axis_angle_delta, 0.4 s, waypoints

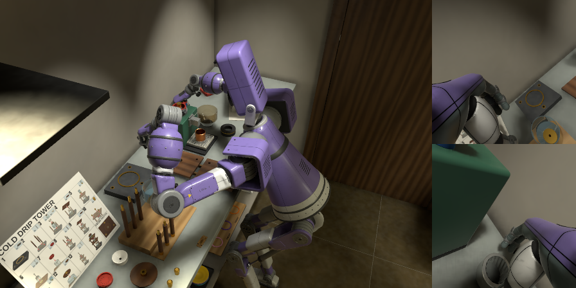R 663 -418 50, 0 0 -100, 87 49 0, 72, tips 15 3 125, 24 90 126, 6 90 125, -10 40 66. L 418 250 384, 0 0 -100, -99 15 0, 43, tips 15 -18 124, 24 -75 126, 6 -76 125, -10 -40 66. Base. Camera -230 1179 1313, 30 -71 -64, -92 -39 1

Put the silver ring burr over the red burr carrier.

right position: 0.0 0.0 -1.9; gripper: 5.9; thumb: 0.0 0.7 0.0; index: 0.0 -0.7 0.0; middle: 0.0 -0.9 0.0; ring: 0.0 0.0 0.0
left position: 0.0 0.0 0.0; gripper: 4.2; thumb: 0.0 -0.1 0.0; index: 0.0 0.1 0.0; ring: 0.0 0.0 0.0
base: 0.0 0.0 0.0
